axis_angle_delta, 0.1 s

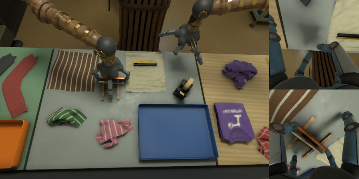R 509 -203 29, 0 0 -100, 1 100 0, 144, tips 0 -83 179, 122 0 174, 0 81 179, -123 0 174. L 348 194 106, 0 0 -100, 76 -65 0, 32, tips 0 26 179, 146 0 157, 0 -26 179, -146 0 157. Base. Camera 890 -125 800, -37 7 -93, 1 100 7

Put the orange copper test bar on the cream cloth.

right position: 0.0 0.0 0.0; rotation: -1.00 -0.04 0.02 0.1; gripper: 12.9; thumb: 0.0 1.4 0.0; index: -0.6 0.0 0.3; middle: 0.0 -2.1 -0.1; ring: 0.6 0.0 0.3
left gripper: 3.2; thumb: 0.0 0.0 0.0; index: 0.0 0.0 0.0; middle: 0.0 0.0 0.0; ring: 0.0 0.0 0.0
base: 0.0 0.0 0.0
